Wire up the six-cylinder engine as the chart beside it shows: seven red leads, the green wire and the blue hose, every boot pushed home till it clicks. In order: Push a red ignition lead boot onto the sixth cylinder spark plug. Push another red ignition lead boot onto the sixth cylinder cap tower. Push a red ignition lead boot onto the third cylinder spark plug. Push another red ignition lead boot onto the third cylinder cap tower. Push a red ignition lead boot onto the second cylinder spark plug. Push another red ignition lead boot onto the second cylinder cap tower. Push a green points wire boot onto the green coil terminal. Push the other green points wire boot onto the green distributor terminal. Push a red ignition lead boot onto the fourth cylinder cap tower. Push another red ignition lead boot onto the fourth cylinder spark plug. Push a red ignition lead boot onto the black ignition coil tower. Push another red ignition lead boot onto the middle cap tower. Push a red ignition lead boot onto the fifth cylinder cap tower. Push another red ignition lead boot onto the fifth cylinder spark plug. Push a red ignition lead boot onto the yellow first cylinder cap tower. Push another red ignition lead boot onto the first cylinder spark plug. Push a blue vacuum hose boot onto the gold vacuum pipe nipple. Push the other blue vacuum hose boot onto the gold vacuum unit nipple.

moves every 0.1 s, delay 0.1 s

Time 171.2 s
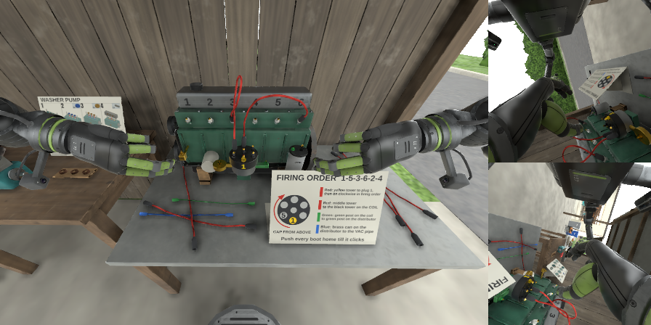C541 R548557320442549565425500434069t515505624i524589625m507588625r490540566l478539559e632553249 L452557321558549564426500567069t515495624i524412626m506411625r490460566l479461560e367551251 E500541

R504500500500500500500 B504478491
R505500500 B505471489
B507465487
B508459484
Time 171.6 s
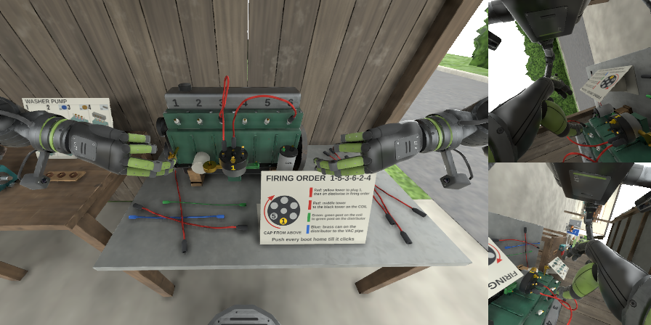C541 R548557320443550565425500434069t515505624i524589625m507588625r490540566l478539559e633553248 L452557321558549564426500567069t515495624i524412626m506411625r490460566l479461560e367551251 E500541

B509454482
B509449480
B510445479
B511441478
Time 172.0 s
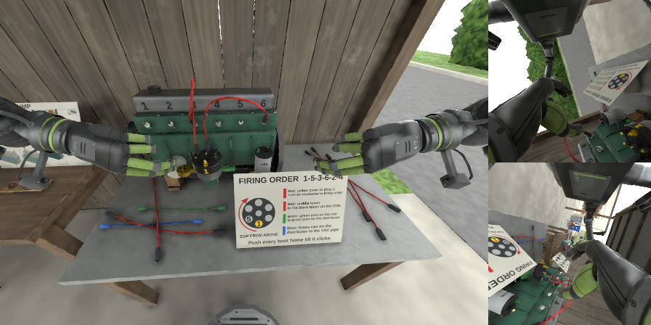C541 R548557320442550565425500434069t515505624i524589625m507588625r490540566l478539559e632553248 L452557321558549564426500567069t515495624i524412626m506411625r490460566l479461560e367551250 E500541

B511438477
B511436476
B512435475
B512434474
